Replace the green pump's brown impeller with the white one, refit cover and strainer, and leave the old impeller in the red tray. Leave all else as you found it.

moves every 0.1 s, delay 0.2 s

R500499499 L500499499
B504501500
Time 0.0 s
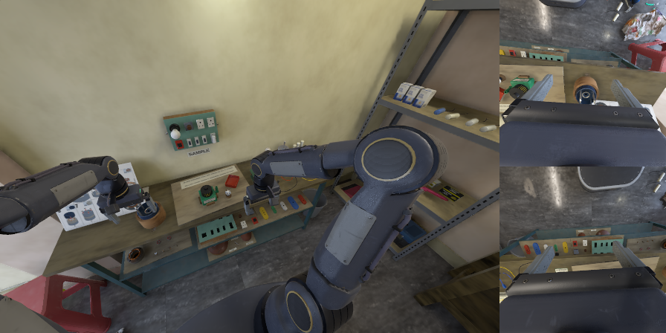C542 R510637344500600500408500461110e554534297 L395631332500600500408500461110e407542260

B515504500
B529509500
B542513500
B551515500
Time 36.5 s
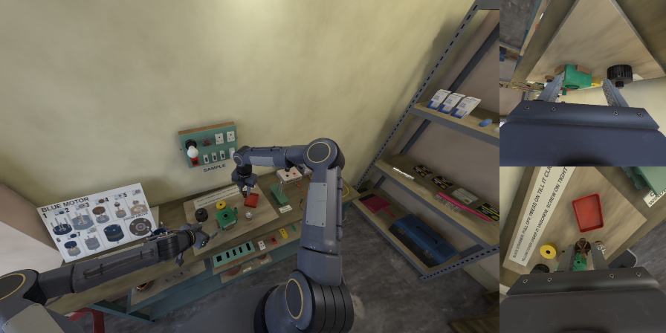C542 R496659385500600500592500461030e553570339 L451678340533572561412500548076e368611267

R506525505501498500500 L500515498499500501500
R501521500 L500511498
R499512498500499500500 L500506499
R500504499
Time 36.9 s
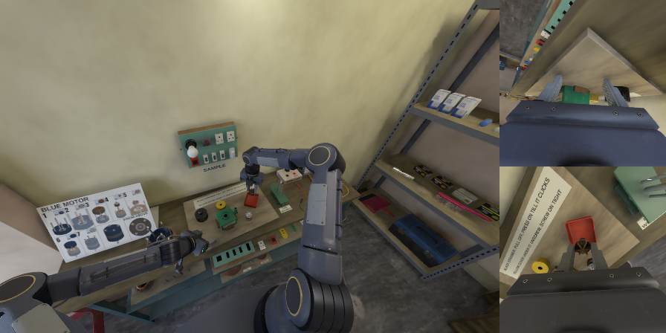C542 R502668390500600500594500465030e554576342 L450686339532574559412500548076e368615267

L500507499
hold
R500501499 L500507499499500501500
R500507499
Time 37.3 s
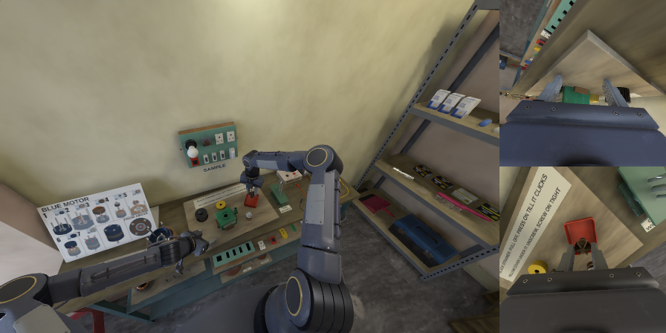C542 R502670390500600500594500466030e553577342 L450686339533574559412500548076e368616267

R500514500
R500516500
R500515499
R501511499
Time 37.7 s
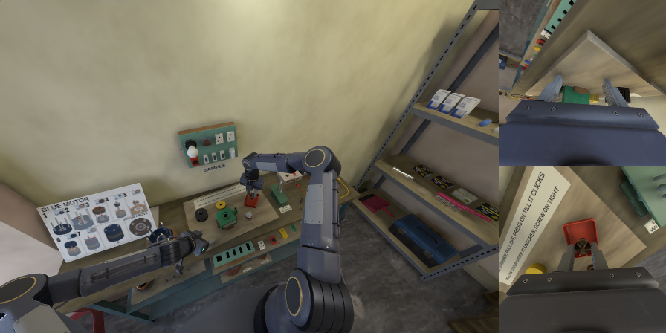C542 R501675390501600500594500466030e553579344 L450686339533574559412500548076e368616267

R501507499
R500504499
hold
hold
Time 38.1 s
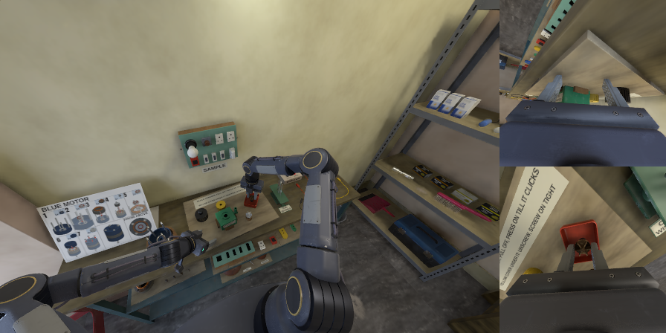C542 R502679390501600500594500465030e552581345 L450686339533574559412500548076e368616267

R500499500
hold
hold
hold
R500500499500500500519
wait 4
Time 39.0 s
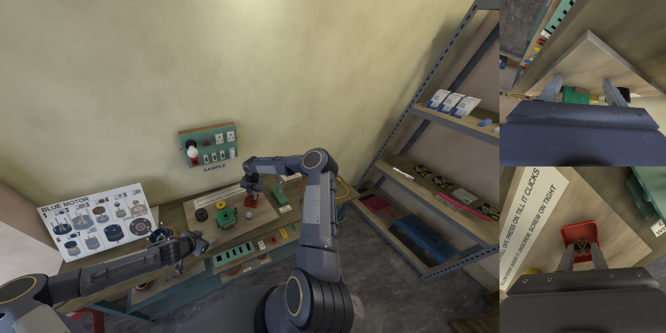C542 R501679390501600500594500466037e552581345 L450686339533574559412500548076e368616267

hold
R501496500
R501489500500499500500
R500482497500497500500
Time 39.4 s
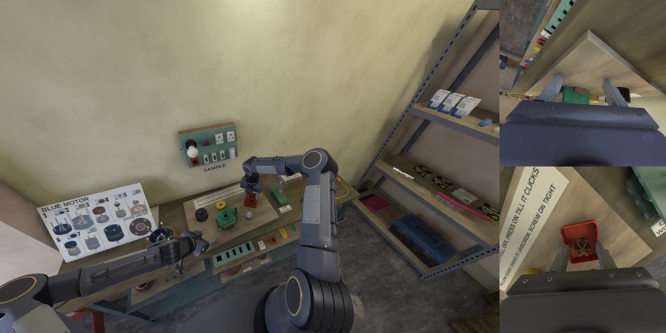C542 R502678390500600500594500466049e552581345 L450686339533574559412500548076e368616267

R499478492500496500500
R497480483500495501500
R495487469500494501500
R494496459500494500500
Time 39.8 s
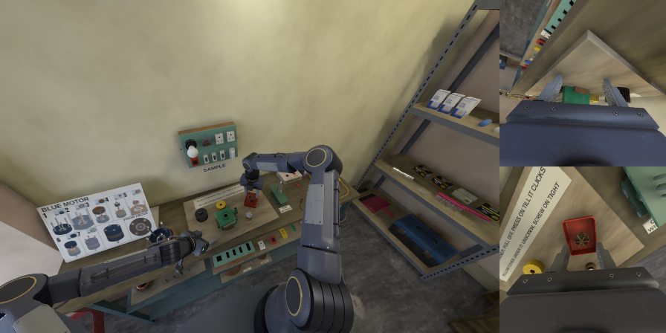C542 R501670386500600500596500471049e554575342 L450686339533574559412500548076e368616267

R493502456500494500500
R494506461500495500500
R496508471500496500500
R498507483500497500500
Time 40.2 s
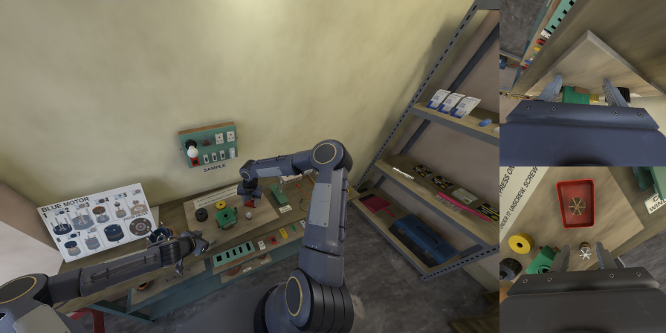C542 R498671369500600501598500480049e555568337 L450686339533574559412500548076e368616267

R499504492
hold
R500500499499500500500
hold
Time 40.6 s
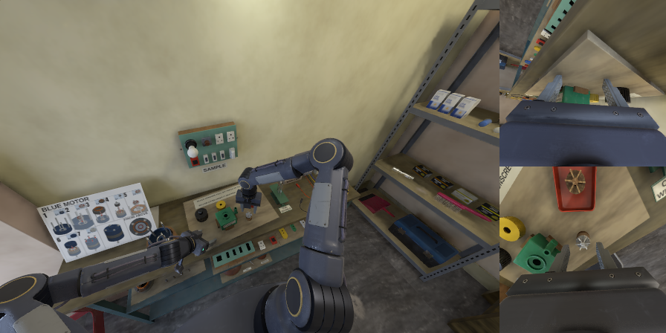C542 R497673364500600501598500482049e555567337 L450686339533574559412500548076e368616267

hold
R501507499
R501514499e500510506
R501516499e499512507
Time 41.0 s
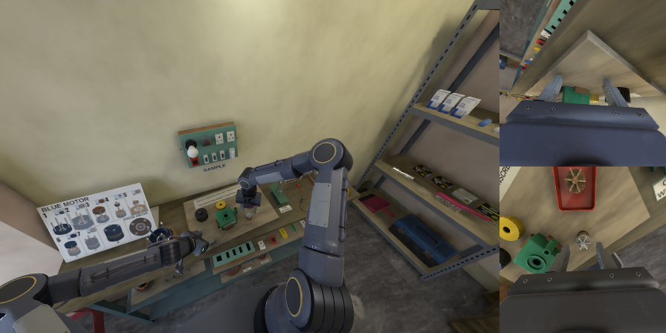C542 R497674364500600500598500482049e554568338 L450686339533574559412500548076e368616267

R500514500
R500508500
R500502499
hold
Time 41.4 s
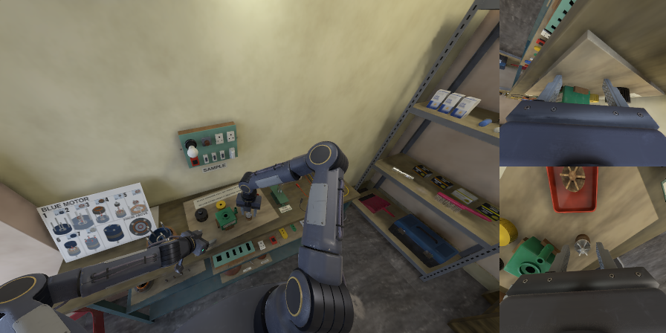C542 R498680364500600500598500482049e554572340 L450686339533574559412500548076e368616267

R500499499500500500493
hold
hold
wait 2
R500500500501500500493
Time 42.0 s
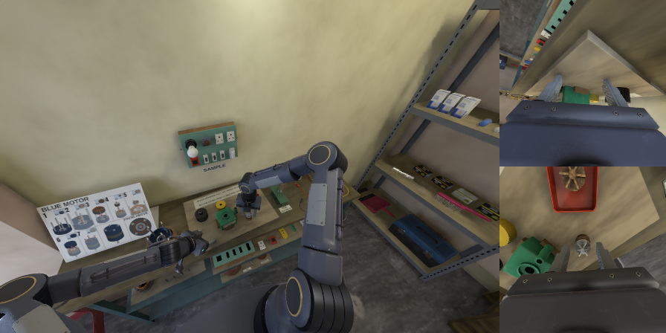C542 R498680364500600500598500482042e554572340 L450686339533574559412500548076e368616267

hold
R501499499500500500493
R501499499
R500500500500500500493
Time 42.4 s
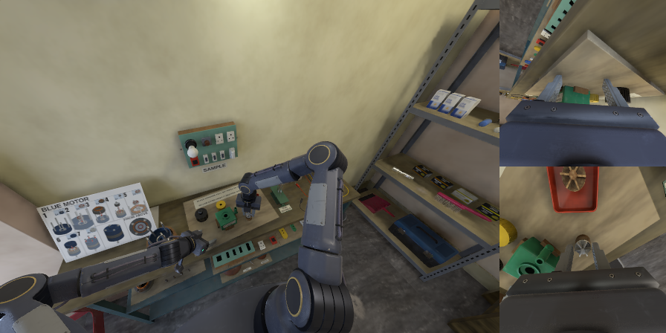C542 R497680364500600501598500482031e554572340 L450686339533574559412500548076e368616267

hold
R500499499500500500493
hold
hold
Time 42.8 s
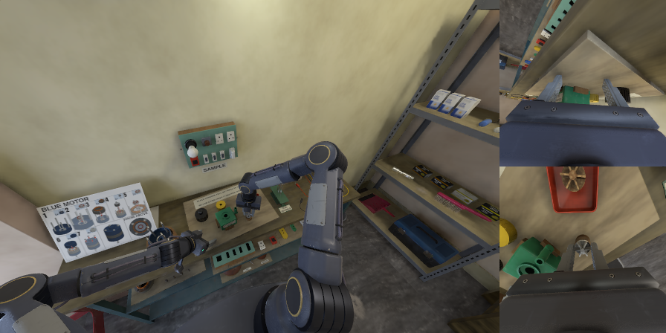C542 R498680364500600500598500482030e554572340 L450686339533574559412500548076e368616267

hold
R500491500
R500481500
R501474499500497500500
R500469499500494500500
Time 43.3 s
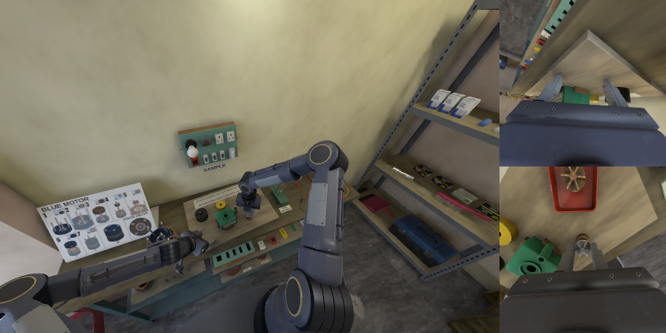C542 R497676364500600500598500482030e554570339 L450686339533574559412500548076e368616267

R496465499500491500500
R490462499500489500500
R476474497500489500500
R462487495500489500500
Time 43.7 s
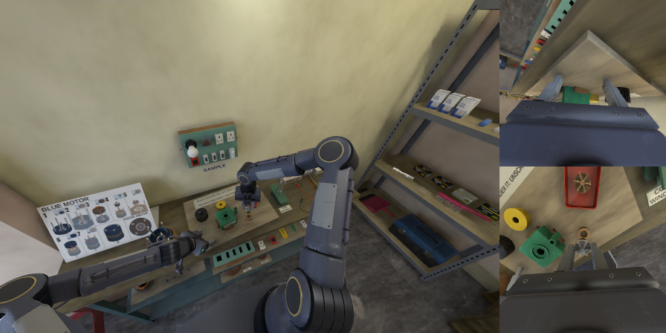C542 R496661364500600501600500495030e556563334 L450686339533574559412500548076e368616267

R453497493500489500500e470513516
R451500493500488500500
R459506494500489500500
R473511496500491500500
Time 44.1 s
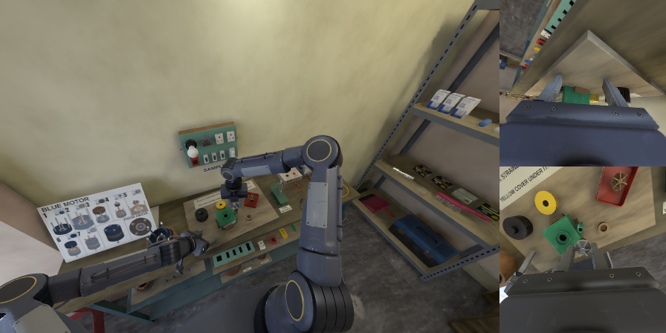C542 R476659361500600500599500512030e544567339 L450687339533574559412500548076e368616267

R487515498500494501500
R496517499500497501500
R501511500
R501503500500499500500
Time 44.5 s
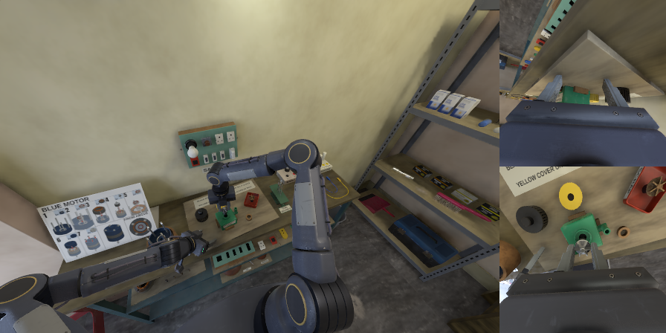C542 R469666360500600500598500522030e537572342 L450687339533574559412500548076e368616267

hold
hold
R500500499
R501502499
R501504500
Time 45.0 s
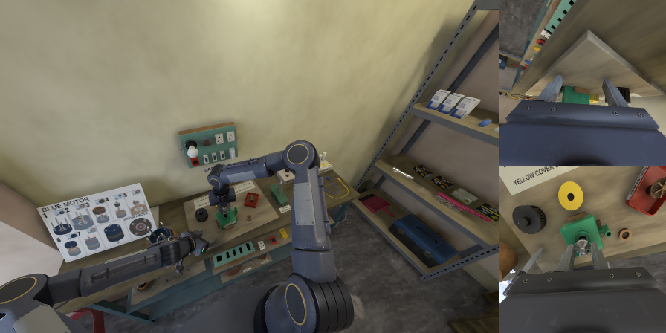C542 R469666360500600500597500523030e537573343 L450687339533574559412500548076e368616267

R500505500
R500506500
R501505499
R501505499
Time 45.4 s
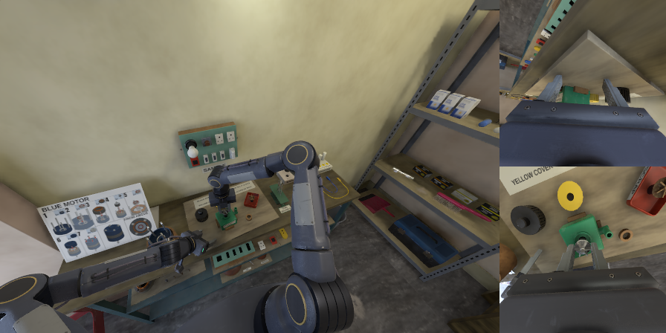C542 R469668360500600500597500523030e536574343 L450687339533574559412500548076e368616267

R501505500
R500505500
R500505500
R500505499
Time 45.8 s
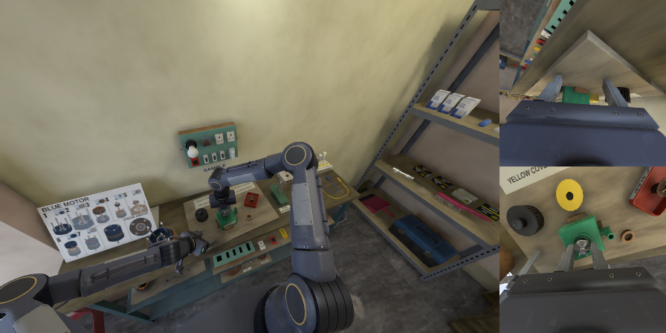C542 R469671361500600500597500523030e536575344 L450687339533574559412500548076e368616267

R501505499
R501505499
R500505500
R500505500
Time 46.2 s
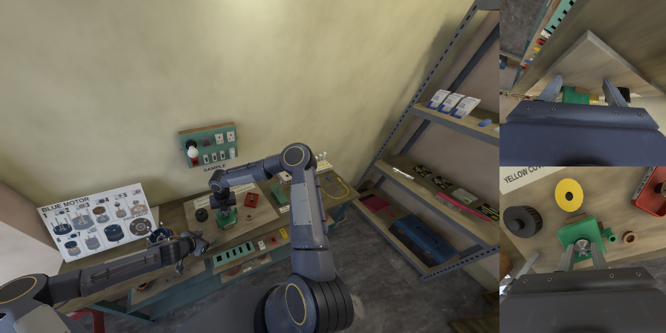C542 R469673360500600500597500523030e535576344 L450687339533574559412500548076e368616267

R501504500
R501502499
hold
hold
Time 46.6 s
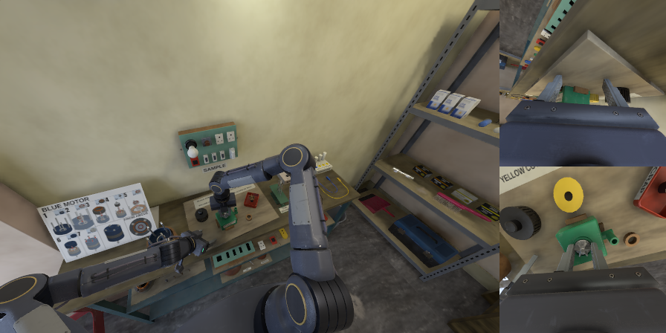C542 R469675361500600500597500523030e535577345 L450687339533574559412500548076e368616267

R500499500
hold
hold
hold
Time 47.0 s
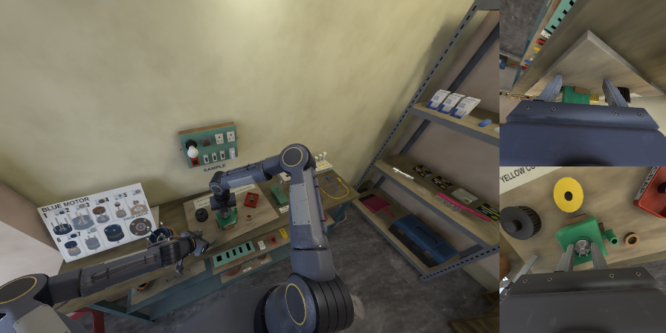C542 R469675361500600500597500523030e535577345 L450687339533574559412500548076e368616267

R501500499500500500515
hold
hold
hold
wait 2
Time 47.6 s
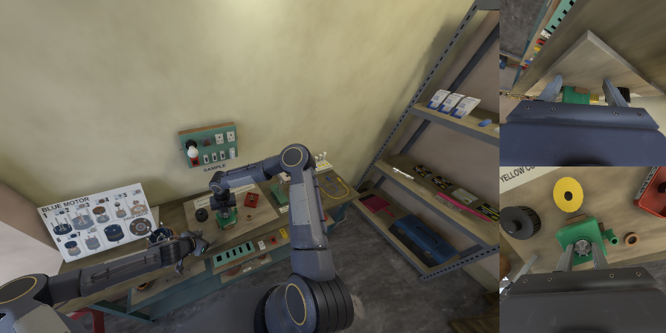C542 R469675360500600500597500523045e535577345 L450687339533574559412500548076e368616267

R500498500501500500524
R500491500501498500500
R500483501500496500500
R498478506500495500500
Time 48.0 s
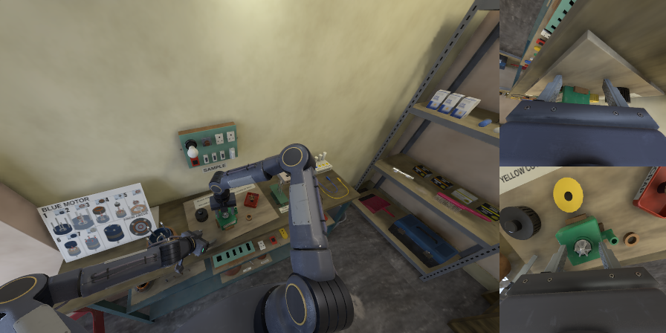C542 R469672361500600501597500525069e535576344 L450687339533574559412500548076e368616267

R494480514500493501500
R488491527500491500500
R484505536500490500500
R484520534500490500500
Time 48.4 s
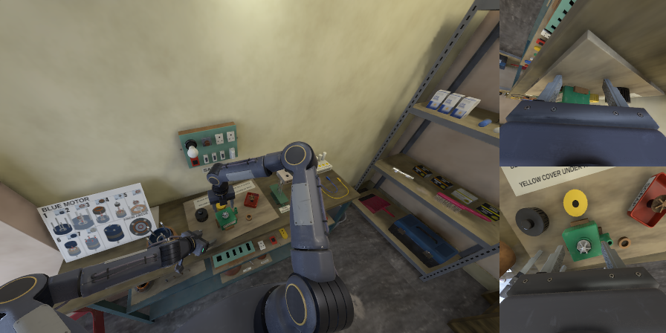C542 R465666369500600500594500535069e534576344 L450687339533574559412500548076e368616267

R488528527500492500500
R492525518500494500500
R495517511501496500500
R498507504
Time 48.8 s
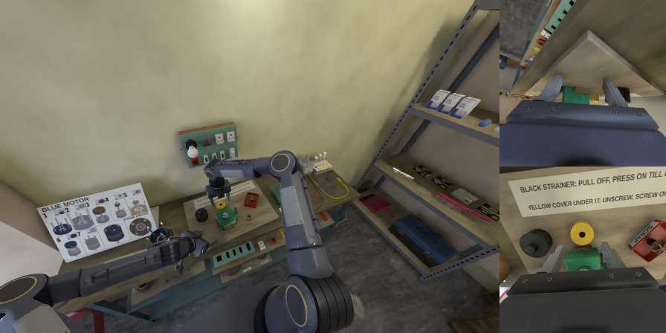C542 R460676380500600499589500546069e526588348 L450687339533574559412500548076e368616267

hold
hold
R501500500
R501501500
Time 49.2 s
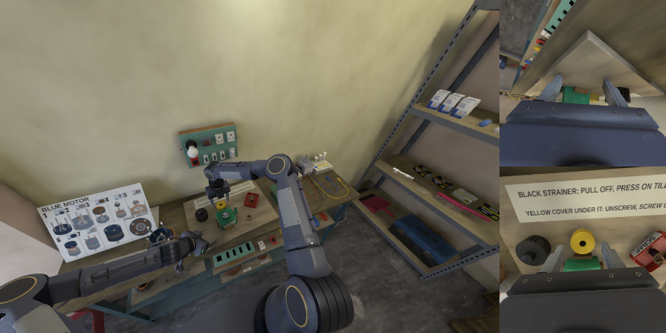C542 R460678381500600500589500546069e525589348 L450687339533574559412500548076e368616267

R501506499
R500511499
R500515500
R500515500
R501513500
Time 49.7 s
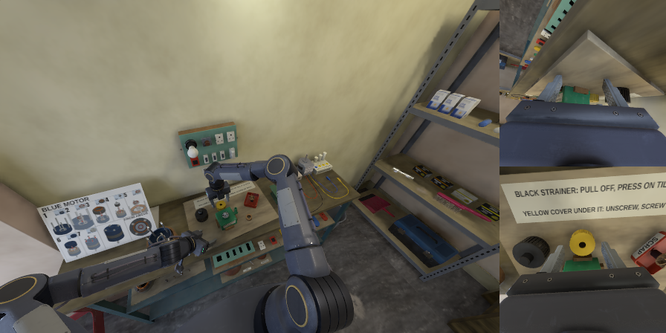C542 R460682381500600500589500546069e524592349 L450687339533574559412500548076e368616267

R501510499e500509502
R501505499e502507502
R500502499
R500500500
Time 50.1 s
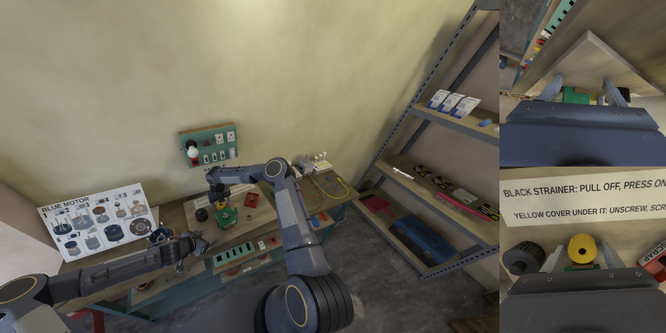C542 R460687380500600500589500546069e524595350 L450687339533574559412500548076e368616267

R500499500500499501460
R501499500500499501460
R501500499500500500460
R500500499500500500460
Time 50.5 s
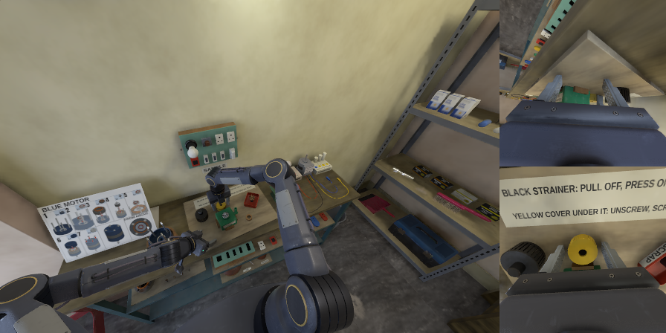C542 R460687381500600500588500547069e525596350 L450687339533574559412500548076e368616267

R500499499500500500460
R501499500500500500490
R501499500500500500490
R500500500500500500490
hold
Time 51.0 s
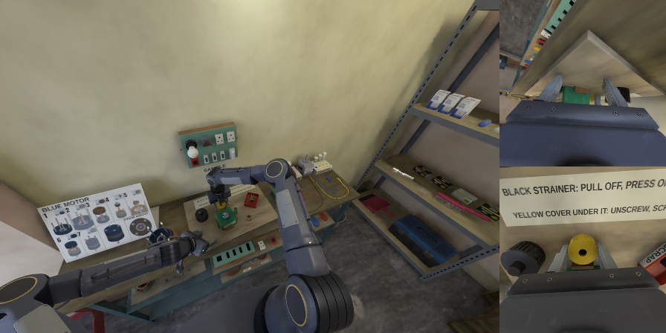C542 R460687381500600500588500547050e525596350 L450687339533574559412500548076e368616267

hold
R501499499
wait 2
R500498500
R500492499
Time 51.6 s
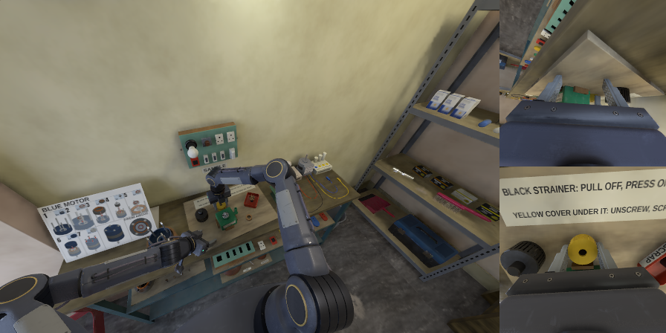C542 R460687380500600500588500547050e525596350 L450687339533574559412500548076e368616267

R501484498500499500500
R503475496500496500500
R504467492500494500500
R506464487500492500500
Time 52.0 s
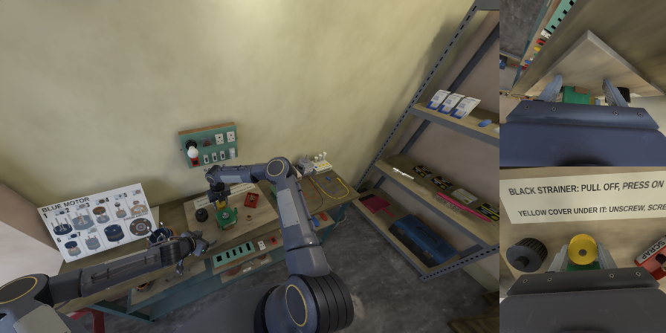C542 R460681380500600500587500549050e526591349 L450687339533574559412500548076e368616267

R508465481500491500500
R513476472500491500500
R516489466499491500500
R515498468499492500500e517490496
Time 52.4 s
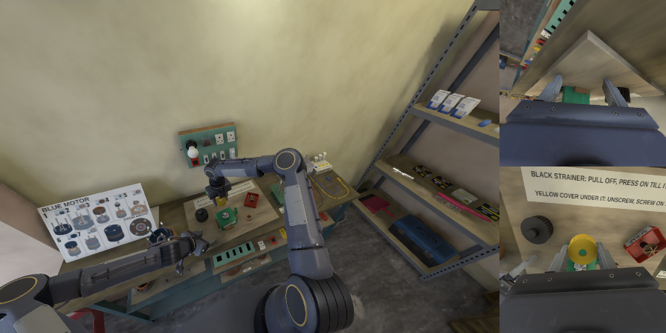C542 R465667370499600501579500561050e533580346 L450687339533574559412500548076e368616267

R512503474499494500500
R508507484500496500500
R503509494500498500500
R501507498
